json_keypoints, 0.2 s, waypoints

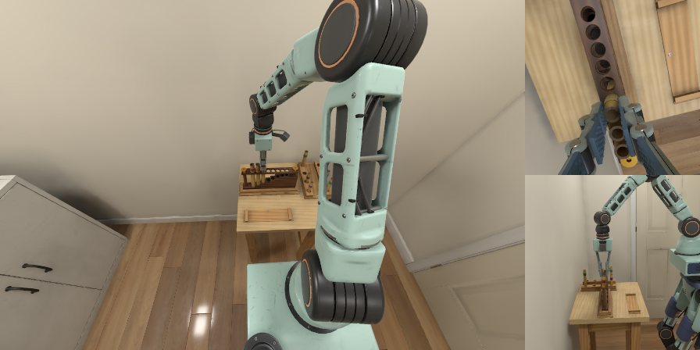R 505 98 194, 1 0 -100, -100 2 -1, 17. Base. Camera -4 131 760, 62 -4 -78, -6 -100 0
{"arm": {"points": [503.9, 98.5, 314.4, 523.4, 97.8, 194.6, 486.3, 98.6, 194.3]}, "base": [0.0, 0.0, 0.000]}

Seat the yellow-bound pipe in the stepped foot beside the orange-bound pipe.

{"arm": {"points": [503.6, 98.6, 316.4, 530.5, 97.6, 196.7, 479.2, 98.8, 196.1]}, "base": [-0.1, 0.1, 0.000]}
